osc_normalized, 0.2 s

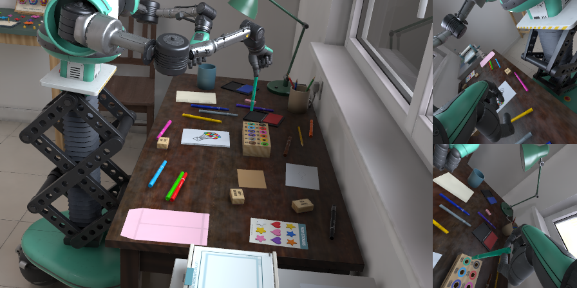R 592 62 228, 21 3 -98, 18 98 7, 1, tips 18 35 106, 18 58 107, 7 44 63, -10 43 57, -22 42 51. L 350 189 196, 0 1 -100, 17 99 1, 14, tips 17 -26 106, 17 -68 108, 6 -43 74, -10 -40 66, -22 -39 60. Base. Camera 477 -1621 780, -1 90 -44, 100 5 8

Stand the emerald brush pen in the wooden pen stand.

[-0.004, -0.019, -0.125, 0.009, -0.043, 0.003, 1.00, 0.000, 0.000, 0.000, 0.000, 0.000, 0.000, 0.000, 0.000, 0.000, 0.000, 0.000, 0.000, 0.000, 0.000, 0.000, 0.000, 0.000, 0.000, 0.000, 0.000, 0.000, 0.70, 0.000, 0.000, 0.000, 0.000, 0.000, 0.000, 0.000, 0.000, 0.000, 0.000, 0.000, 0.000, 0.000, 0.000, 0.000, 0.000, 0.000, 0.000]
